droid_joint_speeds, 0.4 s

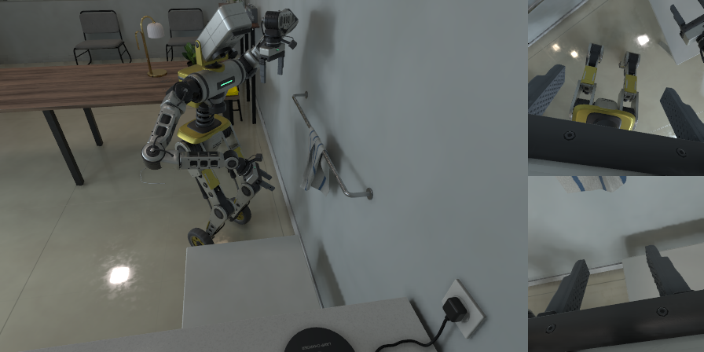R joints 36 59 -59 112 -124 34 5, 474 -156 820, 54 54 -64, 71 -71 0, 66. L joints 141 18 -100 89 -42 98 -109, 340 34 1199, 0 0 -100, 0 -100 0, 110. Torso joints 374. Camera 1075 -1017 1658, -47 64 -61, 80 59 0

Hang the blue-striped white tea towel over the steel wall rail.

[-0.03, 0.06, 0.01, 0.04, 0.01, -0.03, 0.00, 0.40, 0.00, 0.00, 0.00, 0.00, 0.00, 0.00, 0.00, 0.00, 0.000]
